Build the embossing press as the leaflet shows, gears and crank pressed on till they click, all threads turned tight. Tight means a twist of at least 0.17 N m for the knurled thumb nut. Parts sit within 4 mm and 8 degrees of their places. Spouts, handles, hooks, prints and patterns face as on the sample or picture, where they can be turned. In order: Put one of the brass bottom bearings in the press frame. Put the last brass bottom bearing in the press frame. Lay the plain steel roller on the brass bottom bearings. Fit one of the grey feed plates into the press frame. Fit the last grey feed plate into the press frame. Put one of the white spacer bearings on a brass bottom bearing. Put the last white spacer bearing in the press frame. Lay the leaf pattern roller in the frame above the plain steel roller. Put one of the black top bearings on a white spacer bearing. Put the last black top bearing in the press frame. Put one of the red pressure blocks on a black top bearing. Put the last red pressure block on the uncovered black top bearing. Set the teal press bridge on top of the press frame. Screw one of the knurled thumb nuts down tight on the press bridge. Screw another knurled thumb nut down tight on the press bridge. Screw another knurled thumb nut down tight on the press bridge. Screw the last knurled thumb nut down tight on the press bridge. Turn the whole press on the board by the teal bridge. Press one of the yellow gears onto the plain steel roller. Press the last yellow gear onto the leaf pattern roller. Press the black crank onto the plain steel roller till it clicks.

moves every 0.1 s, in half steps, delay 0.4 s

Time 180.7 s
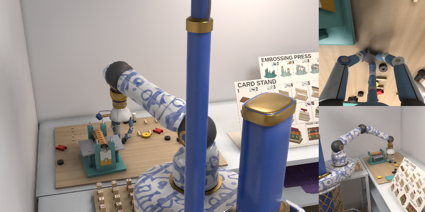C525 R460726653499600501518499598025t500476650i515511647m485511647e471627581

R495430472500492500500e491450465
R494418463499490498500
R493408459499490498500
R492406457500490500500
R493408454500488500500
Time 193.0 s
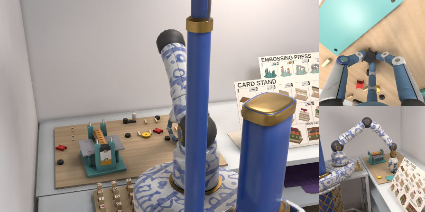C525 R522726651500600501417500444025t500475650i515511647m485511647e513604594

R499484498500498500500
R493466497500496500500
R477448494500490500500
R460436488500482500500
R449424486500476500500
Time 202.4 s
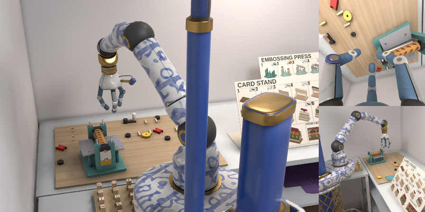C525 R456683641501600503432503427037t500462647i518510646m482511647e488591570

R535500527500568500500e499514516
R534500528498566501500
R534500528500566500500
R535500527500566500500
R535500527501566502500
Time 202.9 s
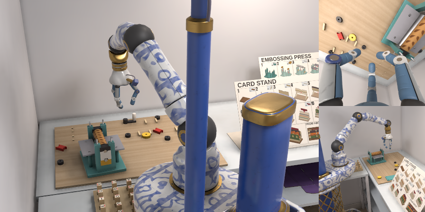C525 R465682648502600501402502482037t500462647i518510646m482511647e488594574

R535502527501566502500
R533502526500566500500
R535508527500568500500
R535514527500568500500
R535524527502566499500e498528521
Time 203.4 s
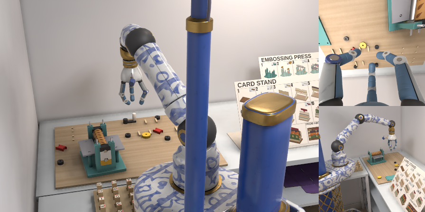C525 R475683656501600500410501544037t500462647i518510646m482511647e489599579

R534532528503566501500e498532521
R533542526503566501500
R535548527502566499500
R535552527500566500500
R534556528501566502500
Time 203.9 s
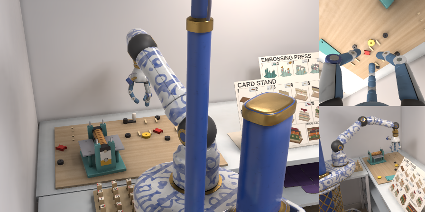C525 R484687664500600499455501589037t500462647i518510646m482511647e490605585

R535556527503566501500
R535554527502566499500
R531550524502562499500
R528548522503554501500
R519540514503536501500
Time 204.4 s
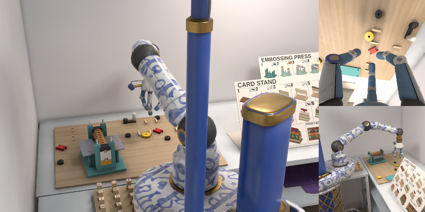C525 R494701671499600499517501599037t500462647i518510646m482511647e492616592

R509534506500516500500
R501522502500506500500
hold
R500500500
hold
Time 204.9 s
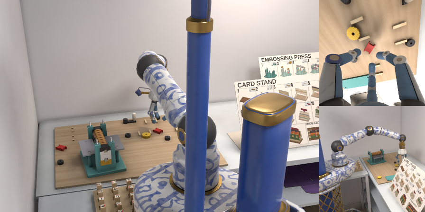C525 R501714677499600500560500580037t500462647i518510646m482511647e496627599

hold
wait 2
R502512499
R502524499
R500534500503500501500e489522502
R500538500e491522501
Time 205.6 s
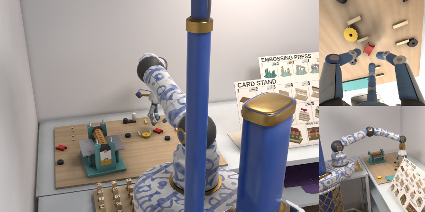C525 R501716677499600500561500579037t500462647i518510646m482511647e496629599

R500532500
R500524500
R498514501
R500506500
hold
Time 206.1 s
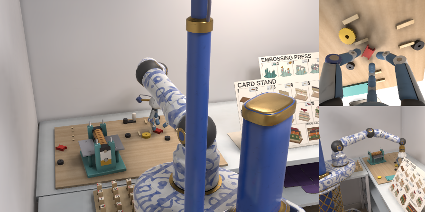C525 R501723677499600501561500579037t500462647i518510646m482511647e495633600

hold
hold
hold
hold
Rt500503502i497499501m503498501
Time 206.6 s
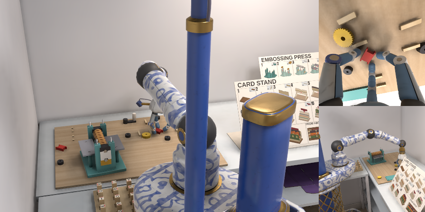C525 R501727677499600501561499579037t500462647i518510646m482511647e495635600

hold
Rt500503502m503498500
Rt500503501i497498499m503498499
Rt500504501
Rt500504501
Rt500504501i499499500
Rt500504501
Rt500505500
Rt500506500
hold
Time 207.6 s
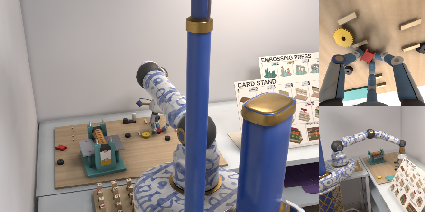C525 R501726677499600501561500579028t500467650i514508646m486508647e495635600

hold
R499486498
R495466493502496499500
R484444477500490500500t500504499
R474430459500486500500i499499500m500499500
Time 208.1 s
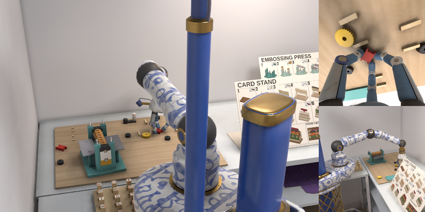C525 R501726676499600501561500579026t500469651i514508647m486508647e495635600

R466420448500482500500t500504500i499498500m500498500
R463414443499480498500t500505500m500497500
R463412443499480498500i499497499e469428441
R462412441497480499500t500505499i499496498m501496499
R456420433497476499500
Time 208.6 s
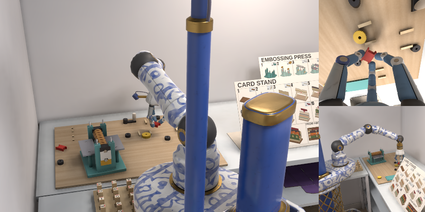C525 R497713670499600502554499584024t500472651i513509647m487509647e491624595

R453434428499474498500
R446458418499470498500
R440482410497468499500
R438494407497466499500e483460426
R437498405497466499500e487466429
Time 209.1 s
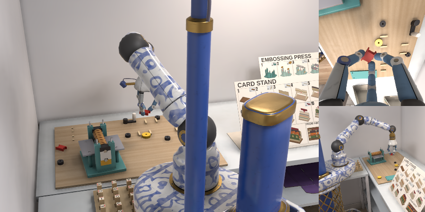C525 R486691654499600502535499594023t500472652i513508646m486507647e484603578

R437498405497466499500e494466431
R440496406497466499500e501468434
R441494407500466500500e504472436
R440492410500468500500
R444490415497470499500
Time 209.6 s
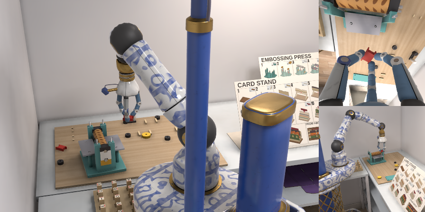C525 R470687629499600501505499600023t500472652i513508646m486507647e480589557

R450494425497472499500
R468506450498482501500
R482514474498490501500
R493512490
R498506497
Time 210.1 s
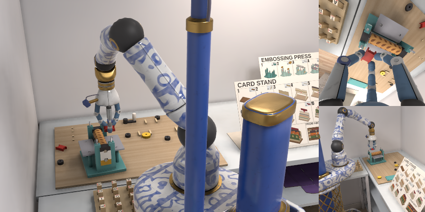C525 R454685604499600501475499597023t500472652i513508646m486507647e482581540

hold
R500500500
hold
hold
hold
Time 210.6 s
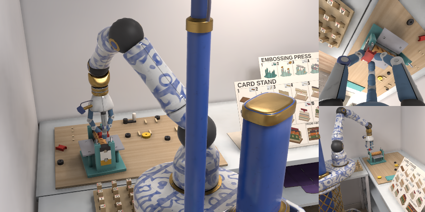C525 R450687598498600500468499595023t500472652i513507646m486507647e482581537

R500512500497498495500
R502524499494498492500
R500530500494498492500
R500528500494498492500
R502524499
R501518502
R501510502
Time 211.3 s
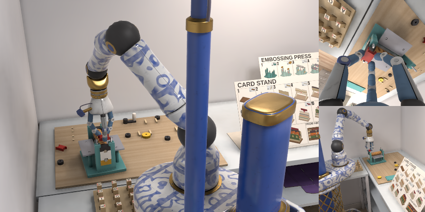C525 R450691598502600497467503594023t500472652i513507646m486507647e479583538

hold
hold
hold
R502506499
R502512499
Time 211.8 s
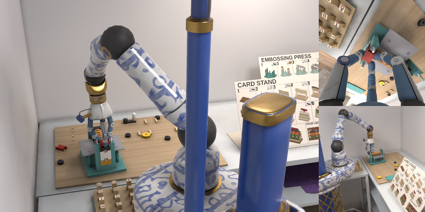C525 R450696598505600495467506594023t500472652i513507646m487507647e475587541

R501510502
R501504502
hold
R500502500
hold
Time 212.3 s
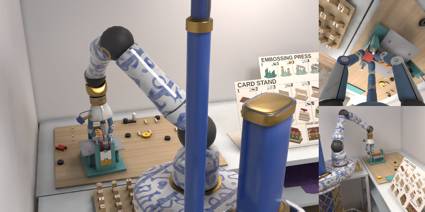C525 R450697598505600495467506594023t500472652i513507646m487507647e475587541

R500502500500500500500
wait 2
Rt500497499i503502500m497502500
hold
Rt500497499
Rt500497499i503501500m497501500
Rt500497499i503502500m497502500
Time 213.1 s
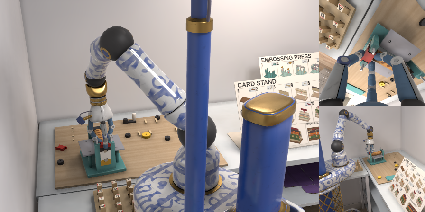C525 R450698598505600495467506594023t500472652i513507646m487507647e475588541

Rt500497499
Rt500497499i501501501m499501500
Rt500497499
Rt500497499
Rt500497498
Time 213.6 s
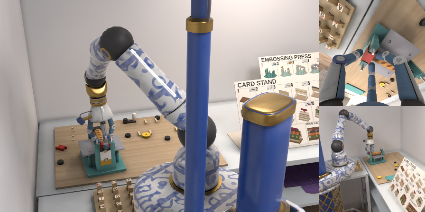C525 R450698598505600495467506594033t500467650i517510646m483510647e474588541

Rt500497498
Rt500499498
R500498500
R500488500t500501500
R501476502t500501500
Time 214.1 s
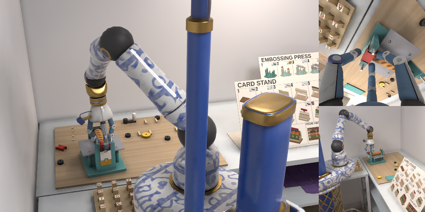C525 R450698598505600495467506594037t500462648i518510647m482510647e475588541

R501464502
R500458500
R502464499e508488487
R502474499e505494489
R500484500
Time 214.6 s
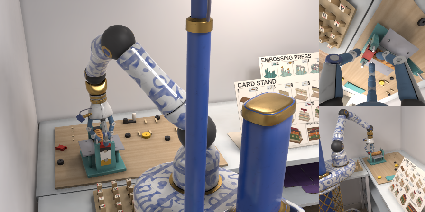C525 R450694598505600495466506594037t500462647i518510647m482510647e476586541

hold
R500498500
hold
hold
hold
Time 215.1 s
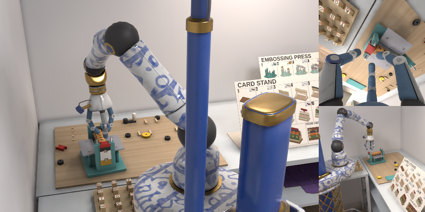C525 R450687598505600495466506594037t500462647i518510647m482510647e479583538

hold
R491496508500504500500
R480494516499510503500
R464500529502518506500
R452506543503524508500
R438510555503530508500
R430512561504534509500
R427508563505536511500
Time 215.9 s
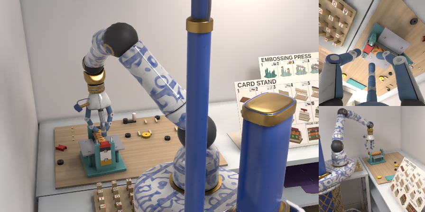C525 R448686600504600495470506595037t500462647i518510647m482510647e477585539

R425502564506536513500
R425504564506536513500
R427512563507536510500
R435534557506532508500e475572537
R442556550508528509500
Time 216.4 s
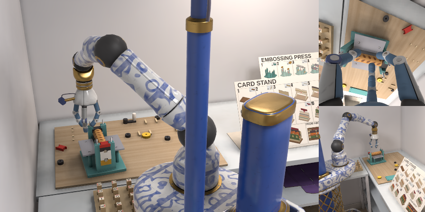C525 R431688614496600497498502600037t500462647i518510647m482510647e469596549

R447570544507524507500
R452574540507522507500
R458570538507522507500
R464560532506518505500
R478548520502510503500
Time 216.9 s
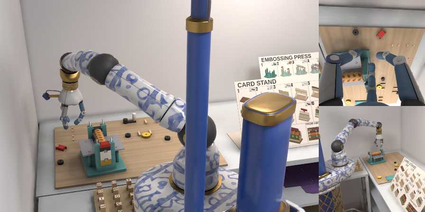C525 R412695630489599505529499596037t500462647i518510647m482510647e462615560

R491536508502504503500
R497520502
R497506499501500502500
hold
R501500502
